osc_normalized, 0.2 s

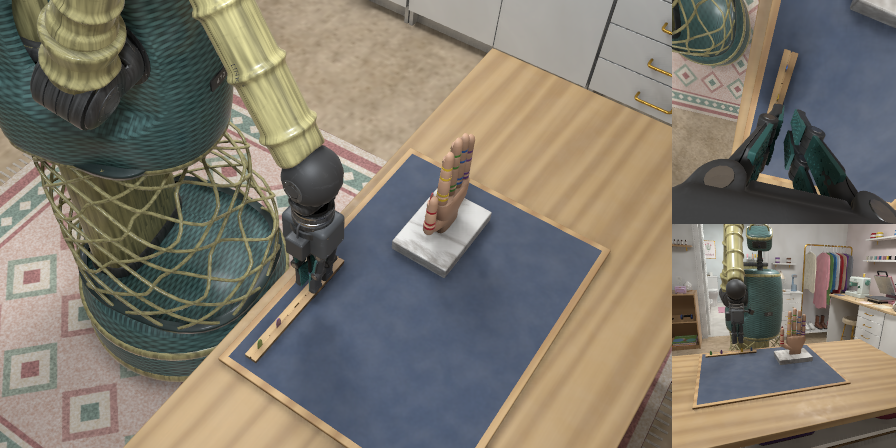R 565 -323 91, 0 -1 -100, 98 -17 1, 13. Camera 911 -982 1168, -26 56 -79, 90 43 1

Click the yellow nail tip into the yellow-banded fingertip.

[-0.079, -0.007, -0.089, 0.000, 0.000, 0.000, 0.77]
